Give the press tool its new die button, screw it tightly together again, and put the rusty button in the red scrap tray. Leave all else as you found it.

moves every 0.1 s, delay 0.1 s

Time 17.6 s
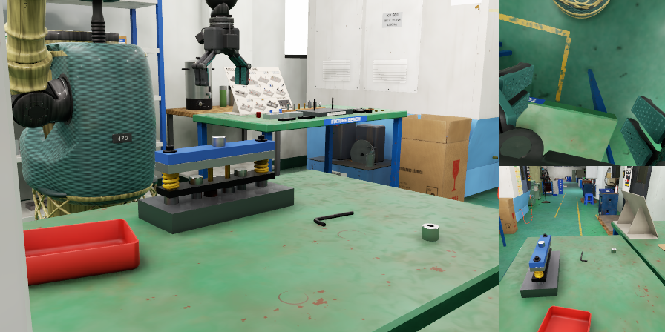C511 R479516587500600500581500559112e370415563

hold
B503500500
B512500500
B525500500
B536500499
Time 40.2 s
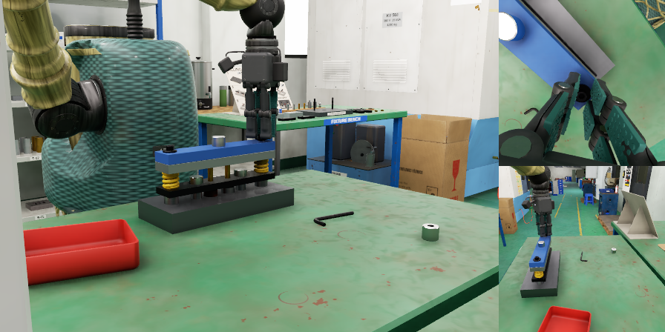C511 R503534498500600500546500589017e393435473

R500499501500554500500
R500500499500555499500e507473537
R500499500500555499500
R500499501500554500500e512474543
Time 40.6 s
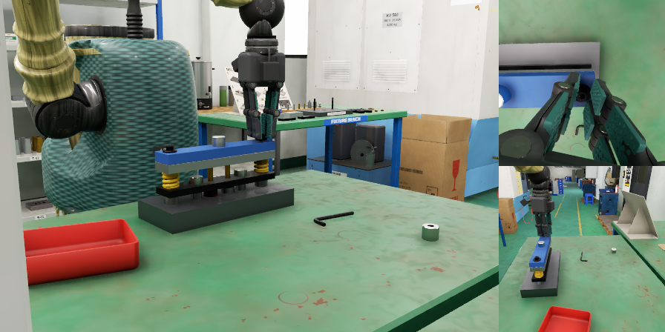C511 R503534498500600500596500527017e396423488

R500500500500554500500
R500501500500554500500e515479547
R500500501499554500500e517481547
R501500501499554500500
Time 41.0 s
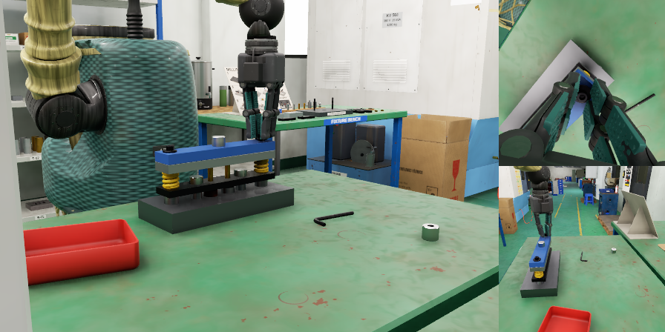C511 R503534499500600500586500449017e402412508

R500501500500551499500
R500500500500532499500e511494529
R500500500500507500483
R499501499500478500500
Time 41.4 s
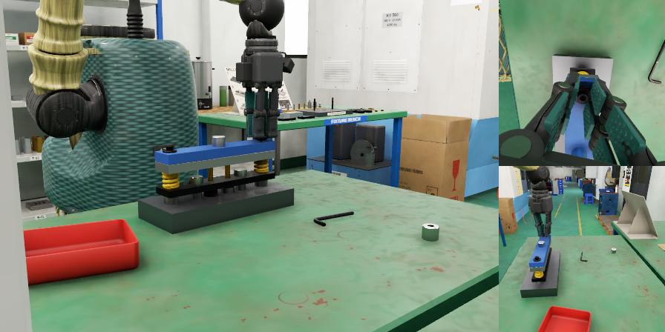C511 R504534499500600500543500410017e409407526

R500500499500457500500e483511459
R500500501500447501500e481516448
R500500501500444501500
R500500501501444500500e482522448
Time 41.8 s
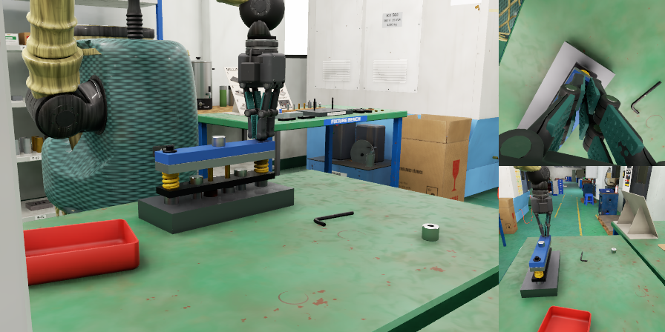C511 R503534499499600499588500452006e404411512

R500500501501444500500e483526448
R500500501501444500500
R500500501501445500500e488529454
R500500501501445501500
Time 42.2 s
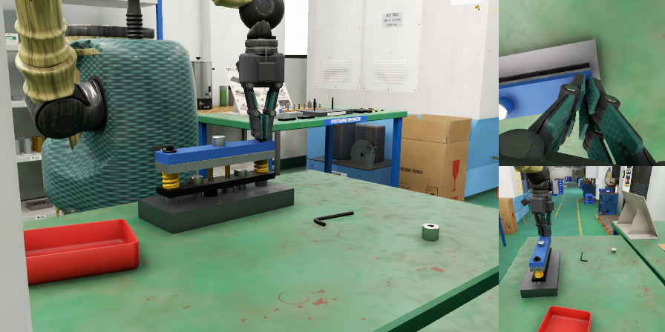C511 R503534499500600499595500532006e397420492

R500500501501445501500e493532459
R500500501501445500500
R500500501501445500500e495532465
R500500501501445501500
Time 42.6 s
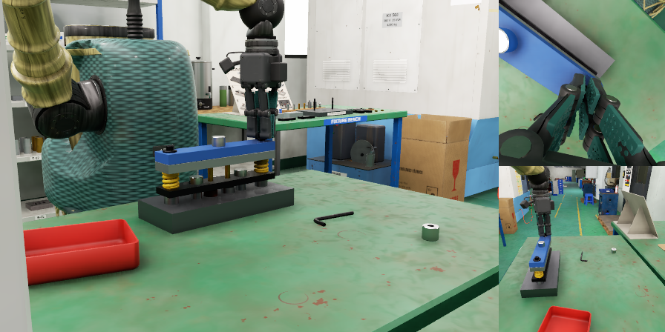C511 R503534498500600499541501591006e394433476

R500500501501445501500e498531471
R500500501501445500500
R500500501501445500500e500530475
R500500501500445501500
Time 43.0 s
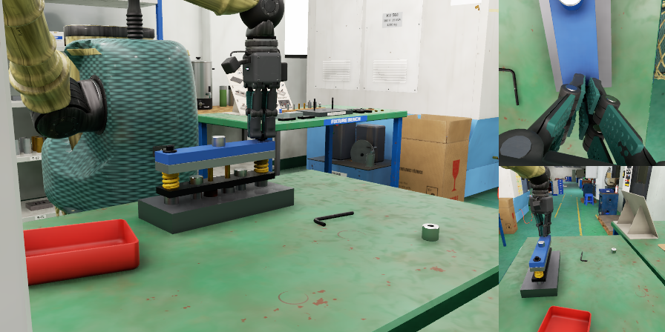C511 R503534498500600500461500592006e392445463

R500500501500445501500e502529480
R500500501500445501500
R500500501501445501500e502527483
R500500501501445501500
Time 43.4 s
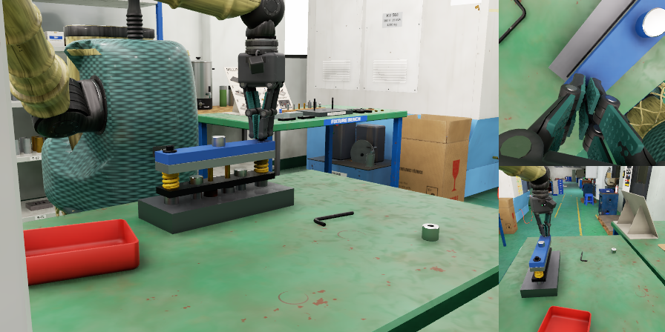C511 R503534498500600499406500534006e393457455

R500500501501445500500e503526485
R500500501501446500500
R500500501500445500500e504525487
R500500501500445501500
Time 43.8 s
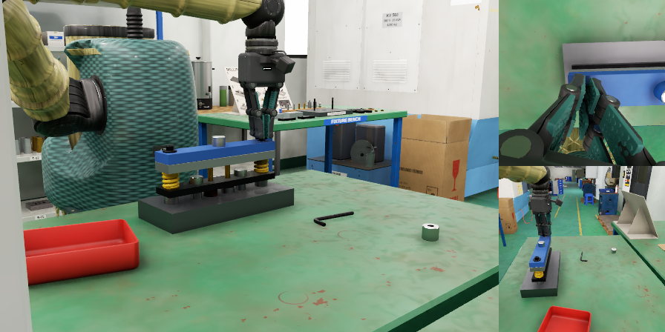C511 R503534498500600499411500455005e394467449

R500500501501449501500e506522491
R500500501501468500500
R500500501501488500500
hold
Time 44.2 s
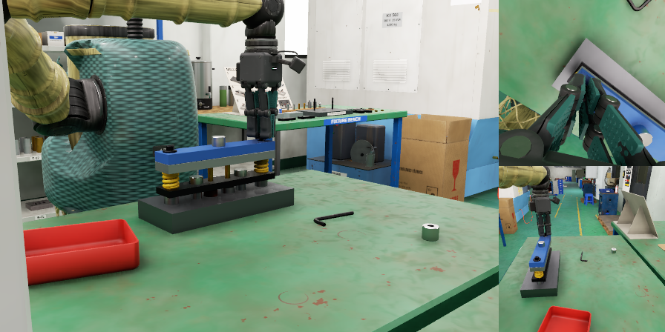C511 R503534498500600500451500413005e395476445

hold
R500500501500502500511
R500499500500507500500
R500499501500525500500e499491504
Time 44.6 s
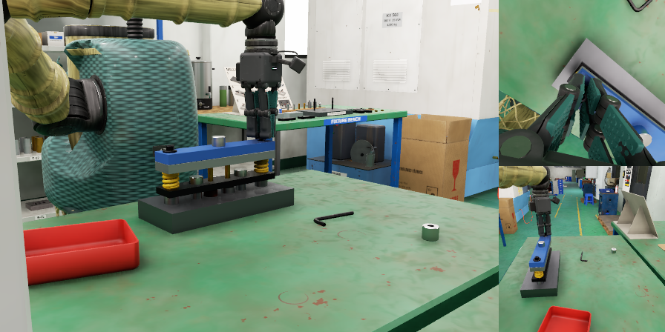C511 R503533498500600500450500413014e395476445

R500499501500544500500
R500499500500553500500e497479510
R501499500500555500500
R501500500500555500500e497477512
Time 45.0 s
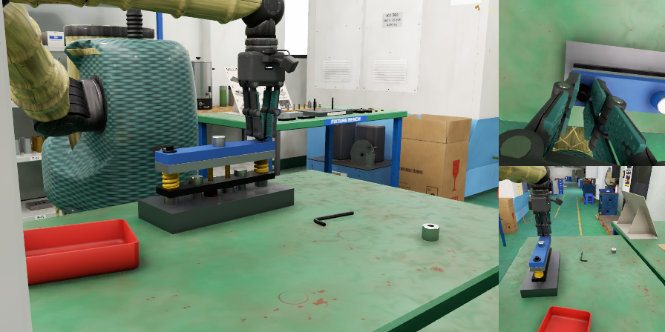C511 R503533498500600500408500460017e394469448

R500499501500554500500
R500499501500554499500e496477513
R500499500500555499500
R500500500500555500500e498476516
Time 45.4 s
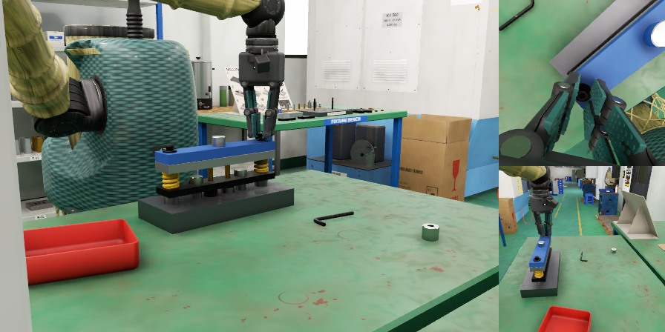C511 R503533499500600500408500540017e393459454

R500499500500554500500
R500499501500554500500e499475519
R500499500500555500500
R500500500499555500500e501473523
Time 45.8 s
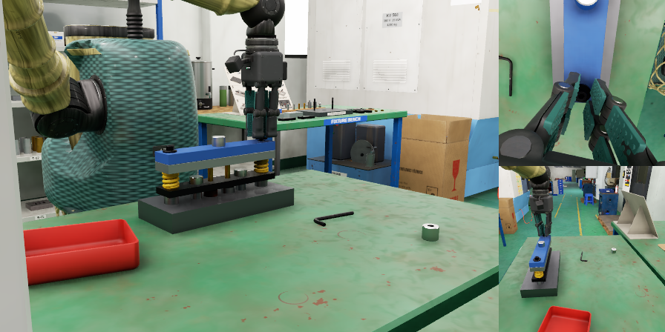C511 R503533499500600500466500594017e392448461

R500499501499555500500
R500499501500554499500e502472527
R500499500500554499500
R500500500500554500500e505472531
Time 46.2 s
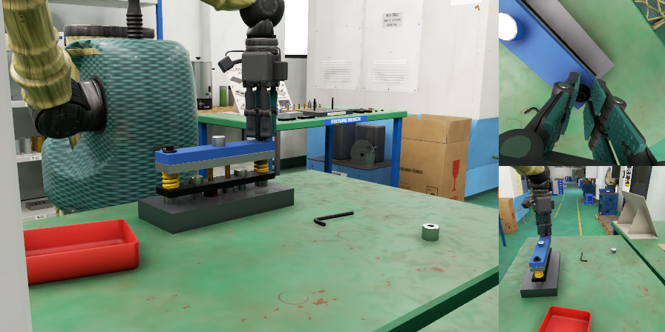C511 R503533499500600500546500589017e393436472

R500499500500555500500
R500499500500555500500e507473537
R500499501500554500500
R500499501500554500500e511475542
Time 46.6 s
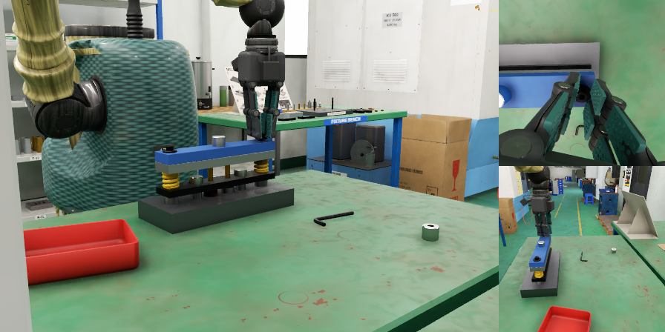C511 R503534499500600500596500527017e396423487

R501499500499554499500e512476544
R500500500499554499500
R500501500500555500500e517480548
R500500501500555500500
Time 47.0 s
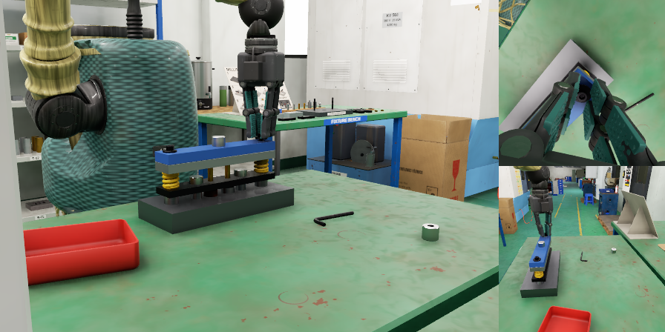C511 R503534499500600500586500449017e401413507

R500501500500550500500e519486546
R500500500499531500500
R500500500500508500483
R500501500500479500500e490506478
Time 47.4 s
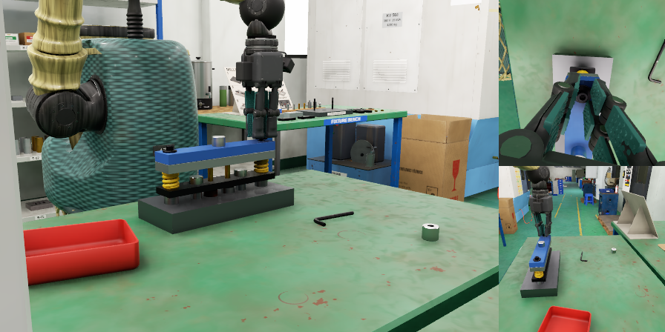C511 R503534499499600500543500410017e408407524

R500500500500455500500
R500500501500445500500e480517448
R500500501500444500500
R500500501501444500500e483524448
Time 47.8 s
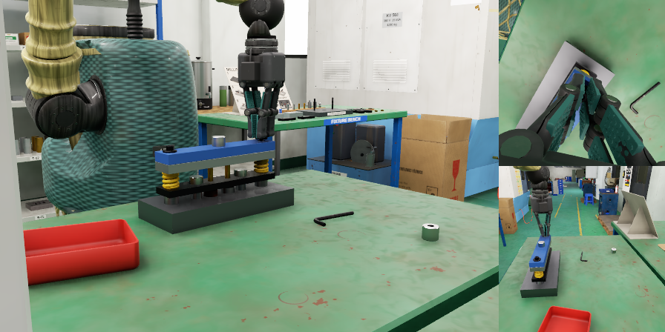C511 R503534499500600499588500453007e403411511

R500500501501443501500
R500500501501443501500e487529451
R500500501501444501500
R500500501501444500500e491532456
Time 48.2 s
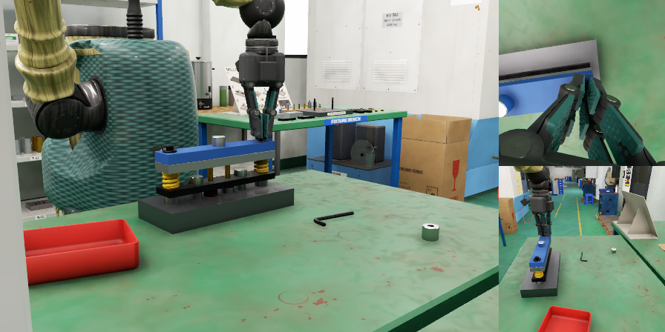C511 R503534499500600499594501535006e397421491

R500500501501444500500
R500500501501444501500e495533462
R500501501501445501500
R500501501501445501500e497532469
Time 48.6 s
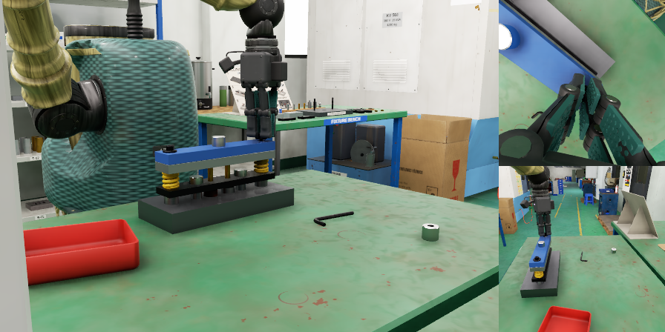C511 R503534498500600499537501593006e393434474

R500501501501444500500
R500501501501444501500e499531473
R500501501501444501500
R500501501501444501500e501529478
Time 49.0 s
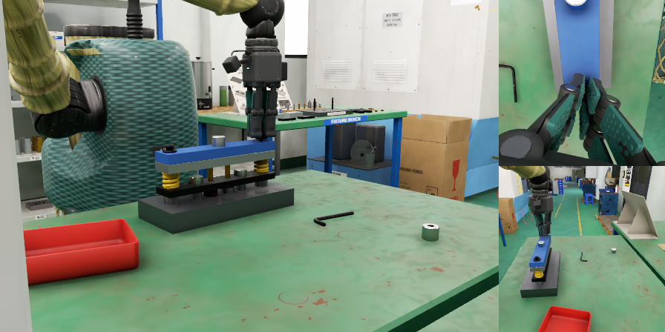C511 R503533498500600499457501590006e392447462

R500501501500444500500
R500501501500444500500e502528482
R500501501500444501500
R500500501501445501500e504526485
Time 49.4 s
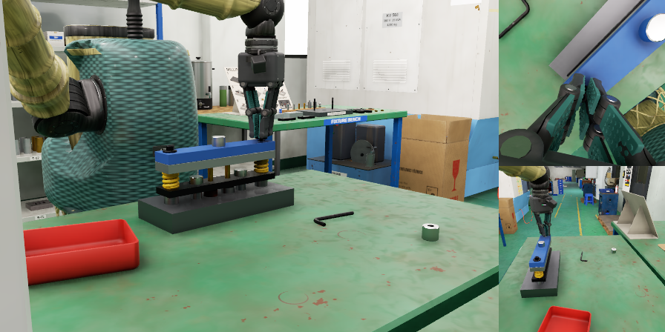C511 R503533498500600499404500528006e393458454

R500500501501447501500
R500500501501447500500e504525487
R500500501501447500500
R500500501501447500500e504524489
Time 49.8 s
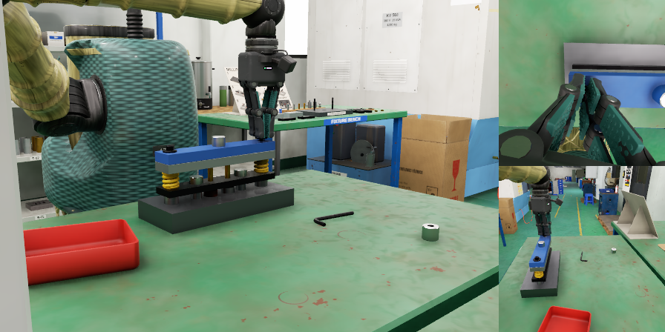C511 R503533498500600500413500450006e394469448

R500500501500447500500
R500500500500447501500e505522491
R500500501500447501500
R500499500501460501500e504516494
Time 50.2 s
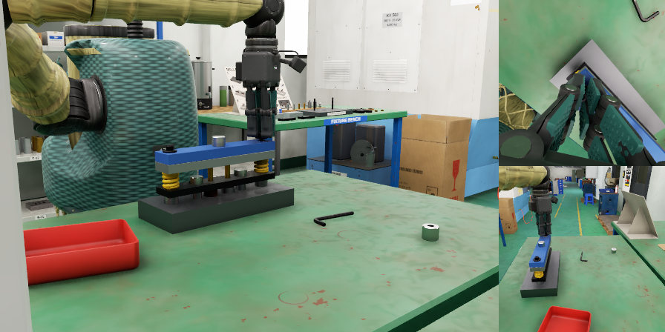C511 R503533498500600499474499403006e396478444

R500498501501482500500
R500498501500496500500
hold
hold
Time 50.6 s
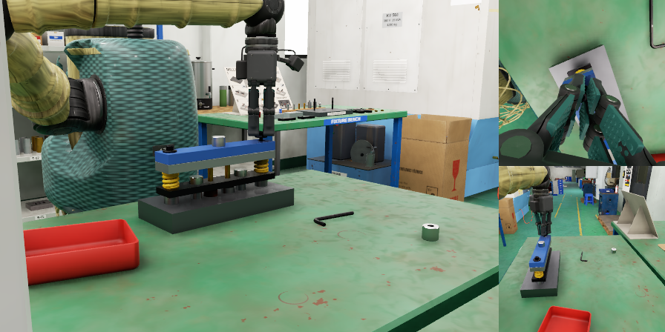C511 R503533498500600500500500400006e397482443

R501500500
hold
hold
R500501500
R500503500500500500510
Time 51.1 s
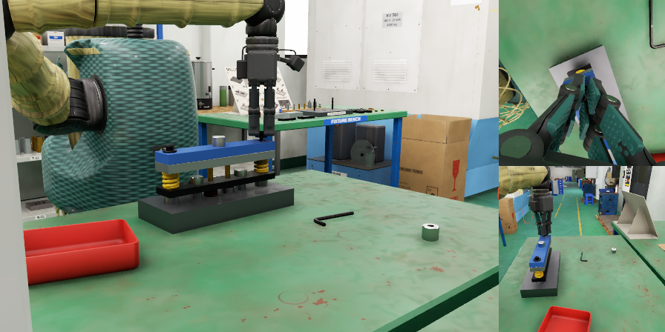C511 R503533498500600500500500400006e397482443

hold
hold
hold
R500499500
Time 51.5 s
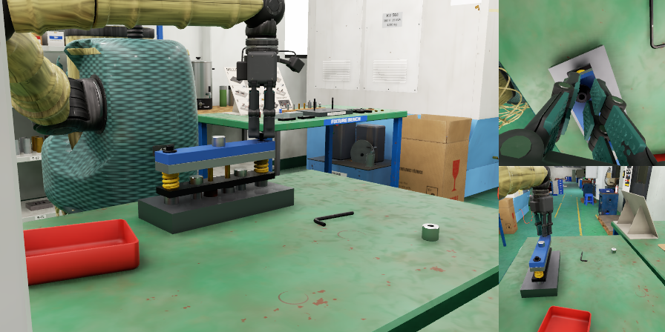C511 R503533498500600500500500400017e397482443

R500491500500501500500
R499482500500505500527
R495479497500520500500e491485505
R491483493500536500500e485483506
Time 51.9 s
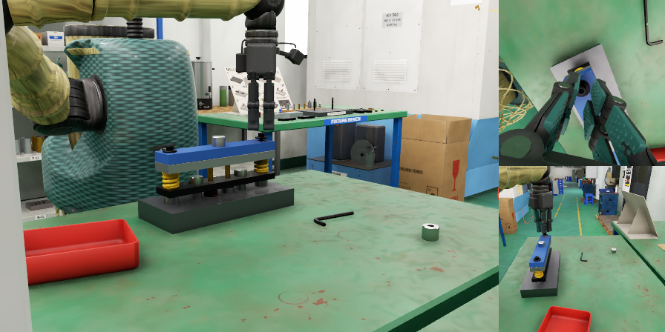C511 R503528498500600500493500400023e396479443

R489489491500545500500e482482506
R489494491500548500500e481482506
R489498491500549500500e481482507
R489499491499549500500e481483507
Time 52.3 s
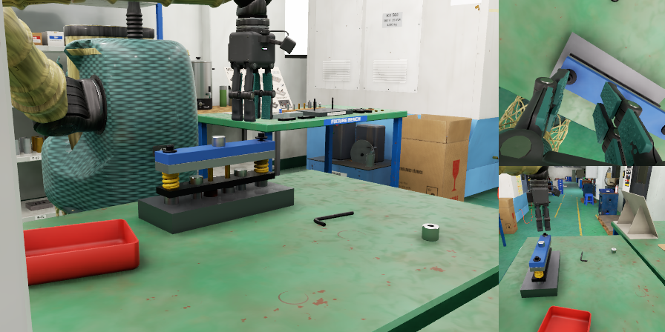C511 R498524494500600500433500426044e389472446

R488499491499548500500e482484507
R488499491500548500500e482484508
R489499491500549500500e482483509
R489499491500549500500e483483510
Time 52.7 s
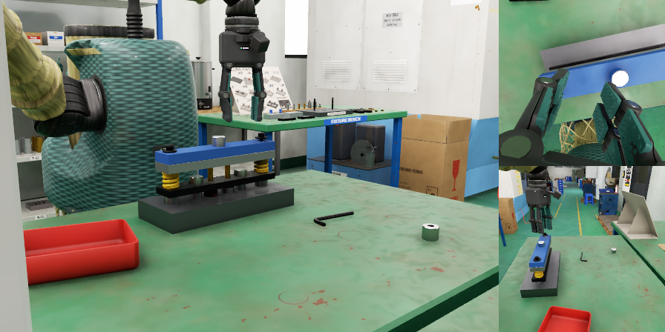C511 R493524490500600500401500490044e381465449

R489499491500548500500e483484510
R488499491499548500500e483484510
R488500491499549500500e484483511
R489500491500549500500e485483512
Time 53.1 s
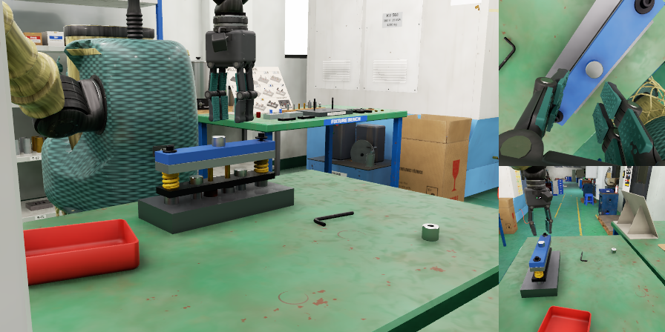C511 R488524486500600500419500559044e374458453

R489499491500548500500e485483513
R489499491500548500500e486483514
R489499491500549500500e486483514
R489499491500549500500e487483515
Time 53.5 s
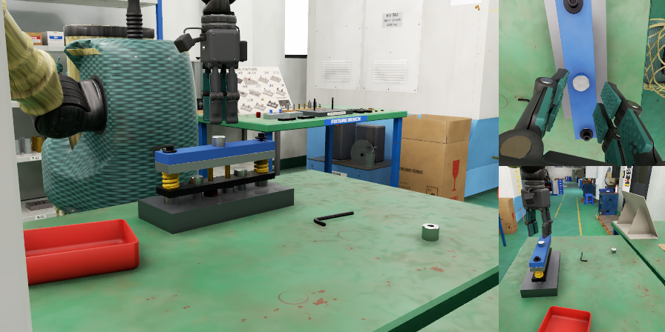C511 R483524482500600500479500598044e367451459

R489499491499548500500e488482516
R488499491499548500500e489482517
R488499491500548500500e489482518
R489500491500549500500e491481519
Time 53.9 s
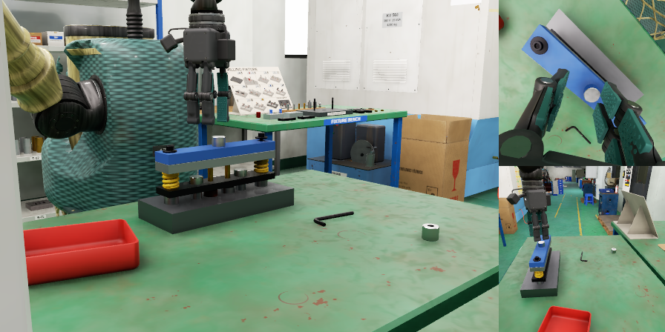C511 R478524478500600500549500587044e362443466

R489500491500549500500e492481520
R489499491500548500500e493480521
R488499491500548500500e494480522
R488499491499548500500e496479524
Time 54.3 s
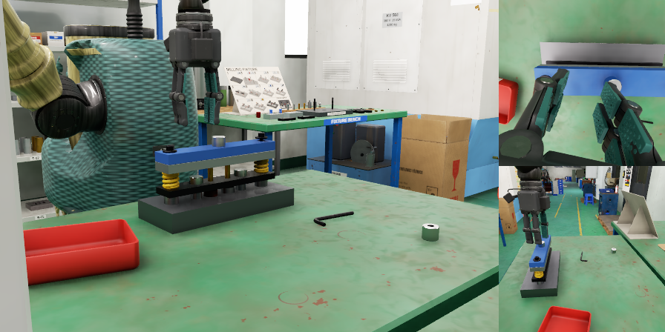C511 R473524474500600500595500532044e358435474

R489500491500549500500e498479526
R489500491500549500500e500479527
R489499491500548500500e502478528
R489499491499548500500e505478529
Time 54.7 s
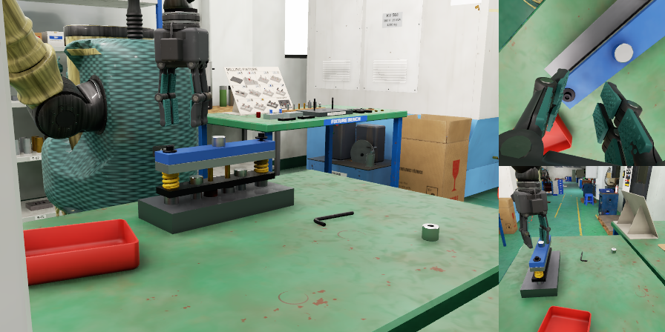C511 R468524470500600500592500461044e356426485

R489500492499546500500e507479530
R490500493500542500500e508481528
R492499494500532500500e508485522
R495499496500522500500e507490516
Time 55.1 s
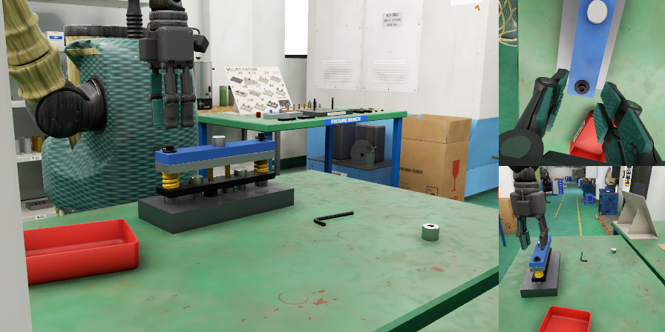C511 R464524466500600500549500413044e359417497

R498500498500511500500e504495508
hold
hold
hold
R501507500499500501473
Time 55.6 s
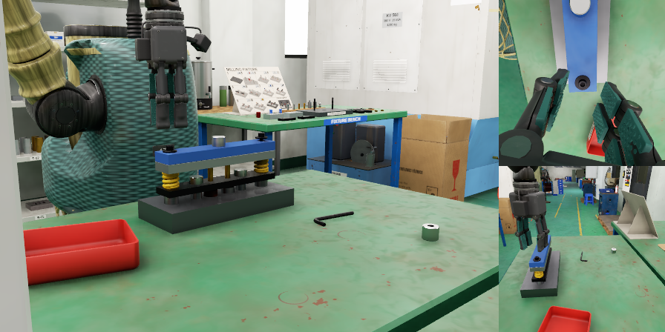C511 R463524465500600500536500407044e360415501

R501514500
R501519500500500500500e506504493
R500519500e504505491
R499516500e505503494
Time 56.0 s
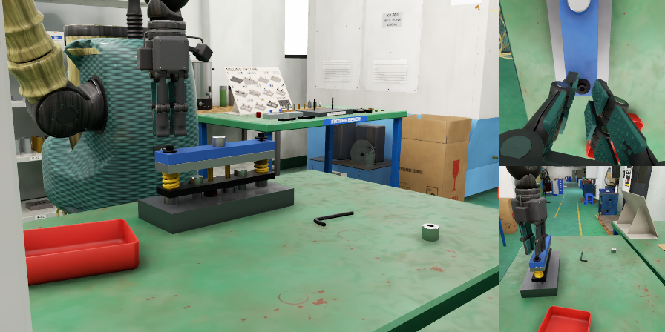C511 R463530465499600500536500407016e363415500

R501511500e505501497
R501506501e503501498
hold
hold
